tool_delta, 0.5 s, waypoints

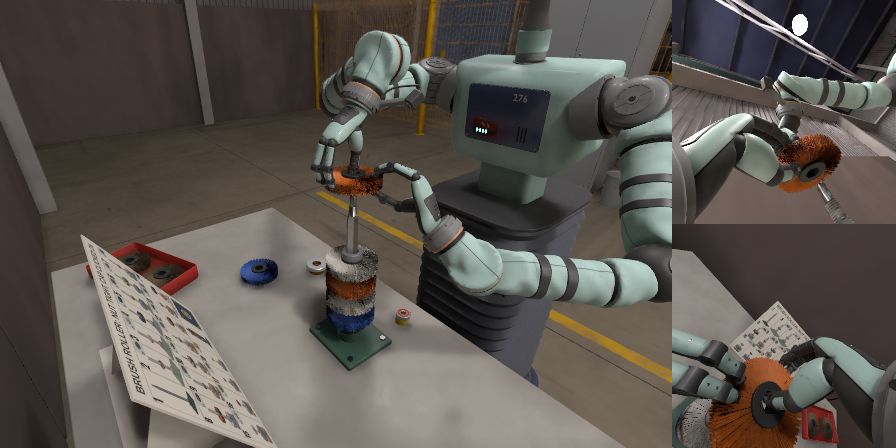R 7 211 562, 0 100 0, -77 0 -64, 31, tips 13 18 105, 20 61 105, 5 61 105. L 70 218 557, -86 0 51, 0 100 0, 18, tips 13 -25 103, 20 -55 105, 5 -56 104. Base. Camera 585, 0 46 89, 100 0 0

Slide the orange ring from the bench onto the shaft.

R500500500500500500505t500498500i500503500m500503500 L500500500500500500485t502480493i499509497m500509497 B500500500
